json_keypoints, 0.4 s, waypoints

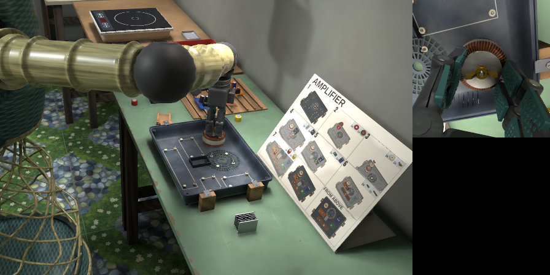R 701 -131 65, 0 0 -100, 34 94 0, 46. Base. Camera 365 -1292 822, 22 80 -55, 98 -21 8
{"arm": {"points": [700.9, -131.3, 185.3, 689.4, -162.1, 65.3, 712.1, -100.5, 65.3]}, "base": [0.0, 0.0, 0.000]}

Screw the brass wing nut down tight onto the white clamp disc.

{"arm": {"points": [700.9, -131.0, 185.4, 716.0, -160.2, 65.4, 685.5, -102.0, 65.4]}}
